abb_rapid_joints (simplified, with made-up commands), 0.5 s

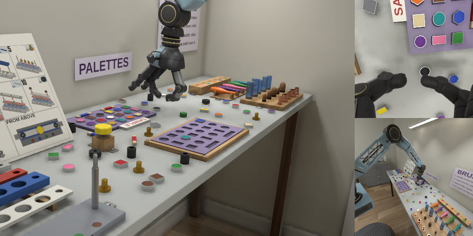R joints 6 44 -5 94 10 39 11, 787 -113 46, 7 3 -100, 88 -48 5, 25, tips 0 -25 158, 30 123 158, 0 23 160, -30 123 158. Torso joints 450. Camera 489 1177 375, 18 -94 -29, -98 -21 6
MoveAbsJ [6.4,44.0,-4.9,94.0,9.7,38.8,11.1], v10, fine, tool0;
g_MoveTo 24.7;
Set_thumb [0.0,-25.2,157.9];
Set_index [30.3,123.3,158.3];
Set_middle [0.0,22.8,160.0];
Set_ring [-30.3,123.3,158.3];
Set_torso [449.9];

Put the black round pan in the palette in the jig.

MoveAbsJ [4.0,47.9,-8.2,88.2,7.6,41.1,14.8], v80, fine, tool0;
g_MoveTo 24.9;
Set_thumb [0.0,-25.8,158.0];
Set_index [30.3,124.9,156.8];
Set_middle [0.0,22.9,159.9];
Set_ring [-30.3,124.9,156.8];
